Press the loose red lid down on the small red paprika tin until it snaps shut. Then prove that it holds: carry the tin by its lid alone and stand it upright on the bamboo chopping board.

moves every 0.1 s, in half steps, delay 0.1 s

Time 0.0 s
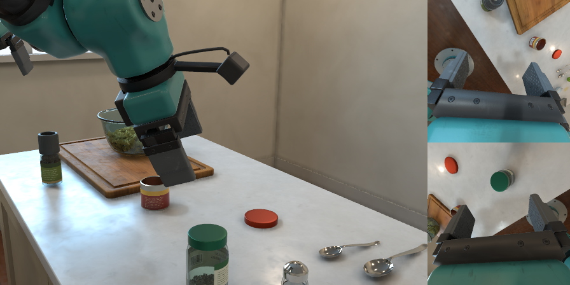C516 R492544386533591526495529404094 L394533478528593526596473493094

hold
R506506511499496498500
R513514529496492497500
R522524552494488497500
R530532570492482493500
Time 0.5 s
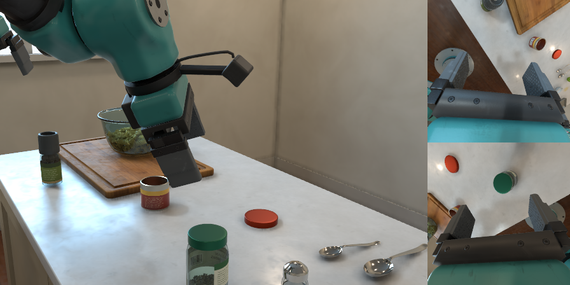C516 R494546390533591526499527404094 L394533478528593526596473493094

R533538580491478491500
R535540585491478491500
R538542586493480490500
R537542584493480490500
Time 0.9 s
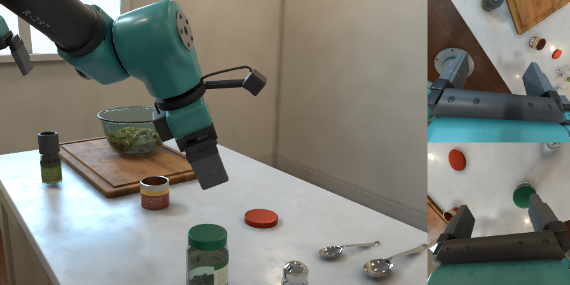C516 R502556411535590525518519404094 L394533478528593526596473493094

R534542584493480490500
R534544584494480488500
R534546584494480488500
R534546584494480489500
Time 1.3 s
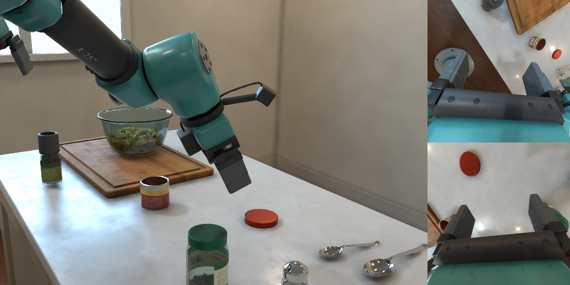C516 R509566429538589525534512407094 L394533478528593526596473493094

R536550583496480488500
R535552581496482488500
R533554577495482487500
R531554572495484487500
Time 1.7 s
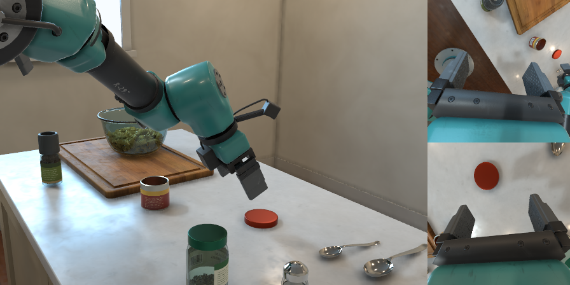C516 R516576445541587527547506412094 L394533478528593526596473493094

R525546557497486490500
R518536543498490492500
R512520523500494496500
R505508509
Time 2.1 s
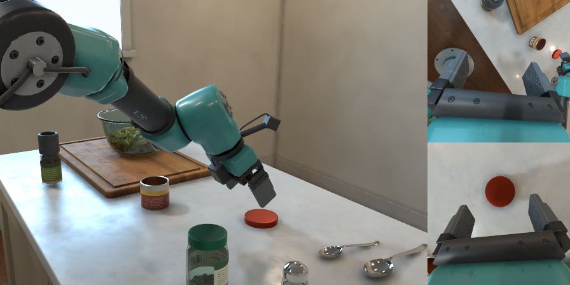C516 R520586456544585529555500416094 L394533478528593526596473493094

hold
R500500500
hold
R506508503
R516518510
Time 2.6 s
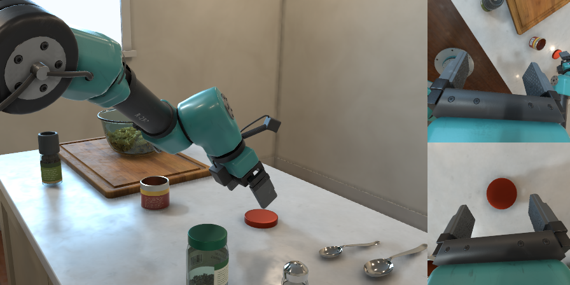C516 R521586457544585530555500417094 L394533478528593526596473493094

R527532513
R532542515
R527544513
R518536509
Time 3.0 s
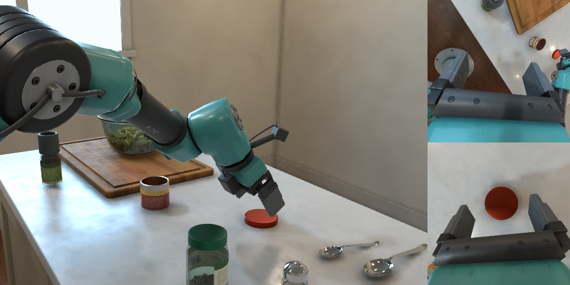C516 R526594460544585530555501417094 L394533478528593526596473493094

R509526504
R505520502
R501514502
hold
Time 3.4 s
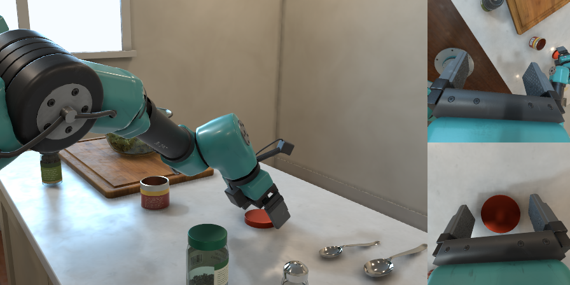C516 R528600461544585530555501417094 L394533478528593526596473493094

hold
R500500500499500498460
R500500500499500498460
R500500500500500500460
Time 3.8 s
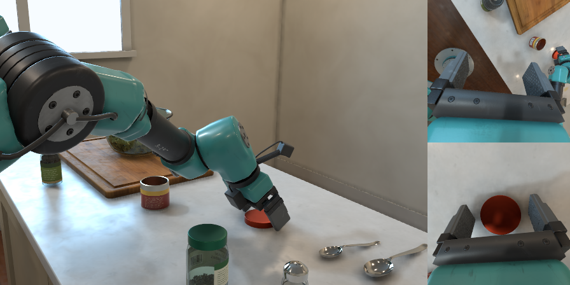C516 R528600461545585529555500417085 L394533478528593526596473493094

R500500500501500502460
R500500500500500500460
R500500500500500500490
R500500500500500500490
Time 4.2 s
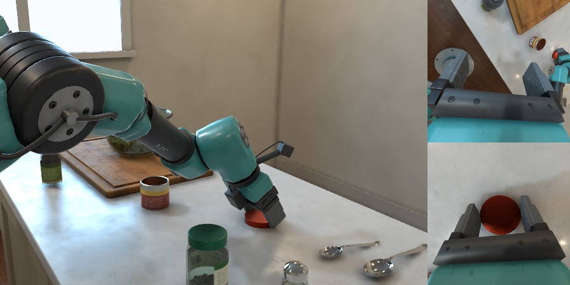C516 R528600461544585529555500417068 L394533478528593526596473493094

R502500499500500500490
hold
R500500500
hold
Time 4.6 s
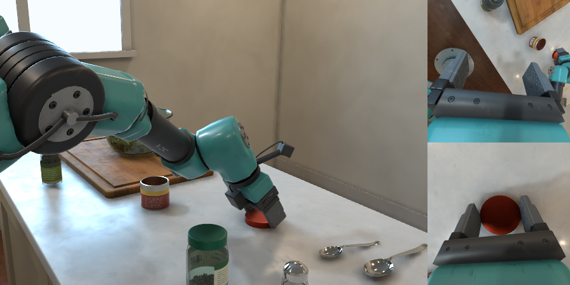C516 R528600461544585529555500417068 L394533478528593526596473493094

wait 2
R494482501
R485460501500498500500
R471438501500494500500
R457428504498490501500
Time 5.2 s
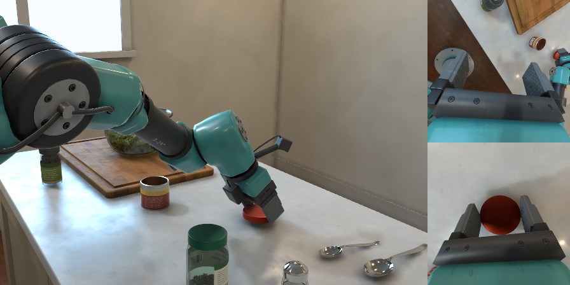C516 R526594461544585530556500417068 L394533478528593526596473493094

R436432506498488501500
R420446506500486500500
R408464505500486500500
R400482507501488502500
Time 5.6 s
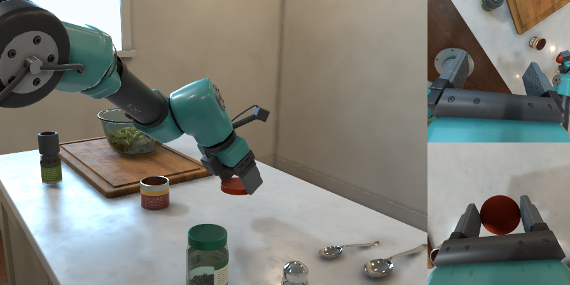C516 R514581462542585533563500422068 L394533478528593526596473493094

R396492509501488502500
R398494508500486500500
R400496507500486500500
R408498505499488503500
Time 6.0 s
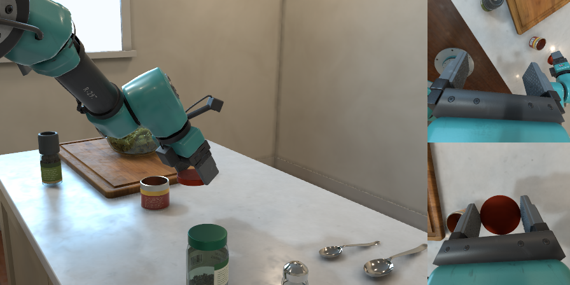C516 R488578463538584538571500430068 L394533478528593526596473493094

R426498505499492503500
R449498506500494500500
R477500503
hold
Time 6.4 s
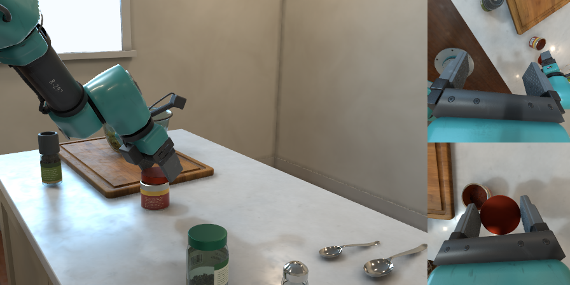C516 R474577464535585540575500434068 L394533478528593526596473493094

R500500500
hold
R499500503
R499504519
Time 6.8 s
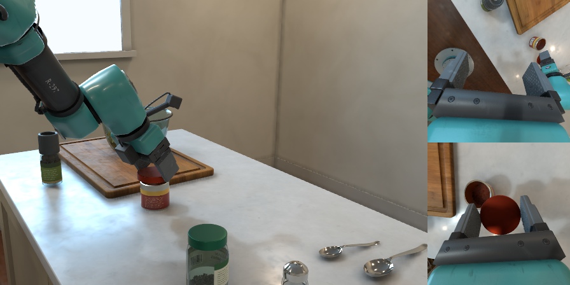C516 R474577464535585540575500434068 L394533478528593526596473493094

R496508540
R493512556
R493514560
R494522548
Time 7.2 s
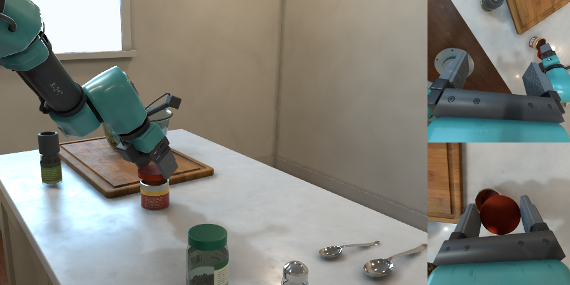C516 R472580475535585540575500434068 L394533478528593526596473493094

R497528533
R499524516
R500520504
R501518497
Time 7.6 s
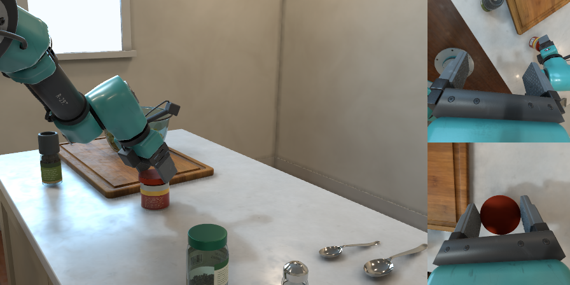C516 R472585479535585540575500434068 L394533478528593526596473493094

R500518500
R500516500
R500516500
R500524500
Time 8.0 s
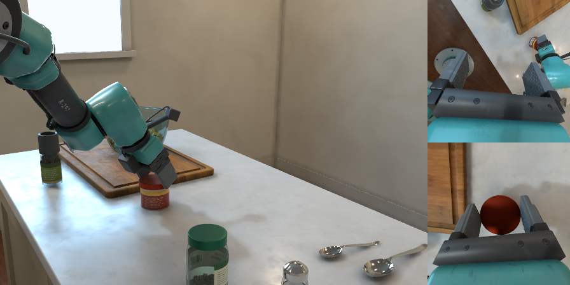C516 R472588479535585540575500434068 L394533478528593526596473493094

R498528501
hold
R500526500
hold
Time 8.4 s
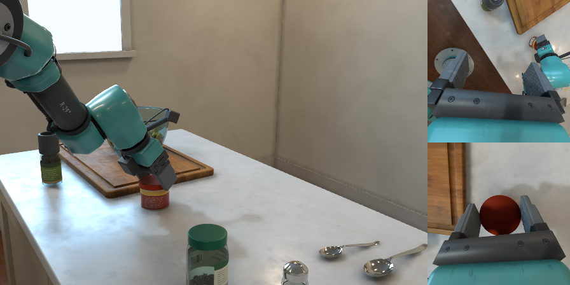C516 R472588479536584540575500434068 L394533478528593526596473493094

R500522500
R500520500
R500508500
R500492500
R500472500
R498454501
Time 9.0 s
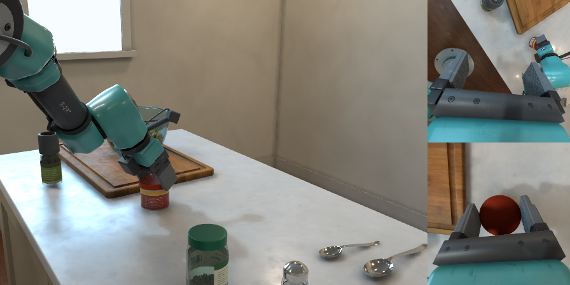C516 R472587479535585540575500434068 L394533478528593526596473493094

R498454501
R500462500
R500478500
hold
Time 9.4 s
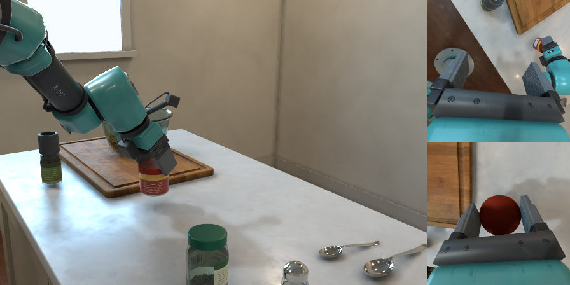C516 R472579479535585540575500434068 L394533478528593526596473493094

hold
R497494520500496500500
R491488543500490500500
R485486566500486500500
